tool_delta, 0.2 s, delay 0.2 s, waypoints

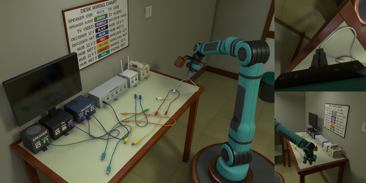R 372 871 1549, -33 94 -11, 29 -1 -96, 3. Base. Camera 915, 0 54 84, 100 0 0

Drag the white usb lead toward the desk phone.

R486504525509499523497 B501500500
